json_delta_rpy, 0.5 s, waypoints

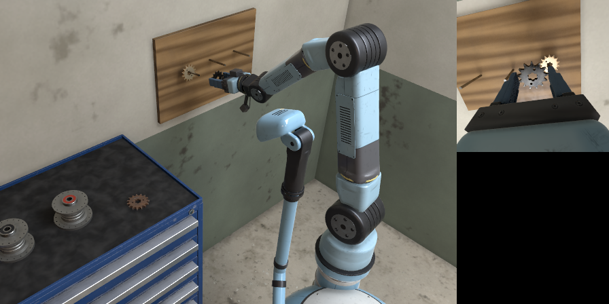R 677 435 192, 67 70 -26, -72 69 0, 60. Camera -846 374 1011, 80 1 -60, 4 -100 4

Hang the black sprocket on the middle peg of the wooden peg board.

{"arm": {"position": {"x": 65.3, "y": -43.9, "z": 14.9}, "rotation": {"roll": 5.2, "pitch": -4.8, "yaw": -2.0}, "grip": 0.53}}
